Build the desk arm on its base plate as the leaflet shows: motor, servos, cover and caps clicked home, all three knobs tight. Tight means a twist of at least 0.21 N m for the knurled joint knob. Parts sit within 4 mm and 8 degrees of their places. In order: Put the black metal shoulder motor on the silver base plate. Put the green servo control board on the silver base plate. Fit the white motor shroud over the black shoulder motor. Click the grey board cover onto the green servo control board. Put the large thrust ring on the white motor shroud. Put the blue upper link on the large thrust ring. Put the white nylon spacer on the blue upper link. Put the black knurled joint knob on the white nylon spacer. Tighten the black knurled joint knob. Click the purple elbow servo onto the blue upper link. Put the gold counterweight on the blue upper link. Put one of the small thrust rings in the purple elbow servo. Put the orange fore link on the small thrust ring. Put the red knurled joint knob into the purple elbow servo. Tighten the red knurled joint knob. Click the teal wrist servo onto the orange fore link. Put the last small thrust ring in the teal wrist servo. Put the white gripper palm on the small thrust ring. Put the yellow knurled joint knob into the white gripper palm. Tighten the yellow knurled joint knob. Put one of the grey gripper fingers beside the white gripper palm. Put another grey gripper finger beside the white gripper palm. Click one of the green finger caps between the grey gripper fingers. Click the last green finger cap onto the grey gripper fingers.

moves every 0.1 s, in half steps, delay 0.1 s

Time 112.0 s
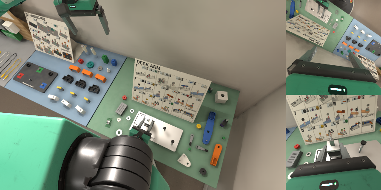C564 R481724312539541583590501457042e513667199 L440598359499600500401499511110e352572359

R498508498
R498508498
R498506498
R498508498
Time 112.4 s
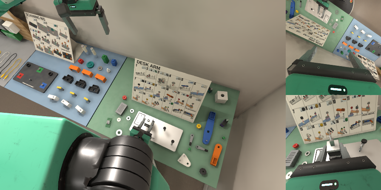C564 R481727312539540583590500457042e512667200 L440598359499600500401499511110e352572359

R498508498
R498508498
R498508498
R498508498
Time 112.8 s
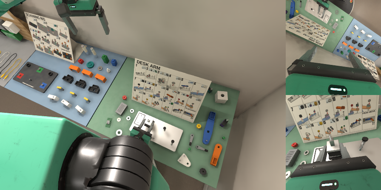C564 R481729312539541583590500457042e512668200 L440598359499600500401499511110e352572359

R498508498
R498508498
R498508498
R498510498
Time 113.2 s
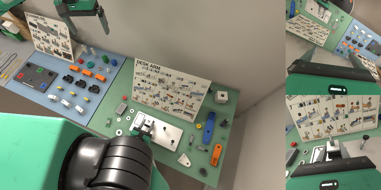C564 R481731312539540583590500457042e511668201 L440598359499600500401499511110e352572359

R498510498500502500500
R498498498500500500500
hold
hold
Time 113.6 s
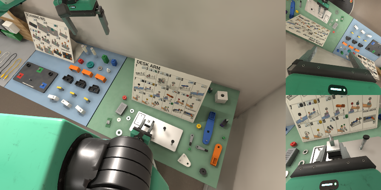C564 R481731312539540583590500457042e511668201 L440599359499600500401499511110e352572359

hold
hold
hold
R498496498
R498494498
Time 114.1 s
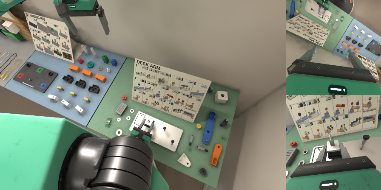C564 R481731312539540583590500457042e511668201 L440598359499600500401499511110e352572359

hold
hold
R498496498
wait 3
R498496498500500500518 L493516492500500500460e490494499
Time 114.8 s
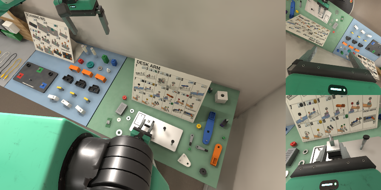C564 R481731312539540583590500457042e511668201 L440598359499600500401499511110e352572359

L489534485500500500460e478488498
R498492498500498500500 L482558477500500500460e470482496
R498482500500494500500 L480578471500502500460e468500498
R500470502500486500500 L478592468500502500474
